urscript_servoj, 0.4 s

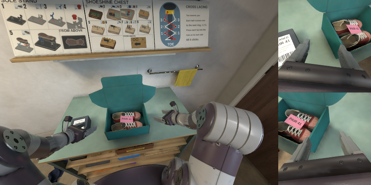R joints 36 -19 47 121 -92 -48 -141, 395 -230 173, 70 41 -59, 50 -86 0, 77. L joints 37 -11 36 128 -89 -48 -146, 393 234 173, 70 -39 -59, -49 -87 0, 77. Torso joints 602. Base. Camera 24 -16 709, 76 -14 -64, -18 -98 0
servoj([0.6320, -0.3301, 0.8159, 2.1179, -1.6022, -0.8339, -2.4578]) # right
rq_move(47) # right
servoj([0.6520, -0.1992, 0.6348, 2.2327, -1.5506, -0.8337, -2.5463]) # left
rq_move(46) # left
set_torso([0.602])
set_base([0.000, 0.000, 0.0000])

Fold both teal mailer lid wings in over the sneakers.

servoj([0.6277, -0.3127, 0.8080, 2.1005, -1.6064, -0.8316, -2.4465]) # right
servoj([0.6467, -0.1845, 0.6261, 2.2160, -1.5562, -0.8310, -2.5312]) # left
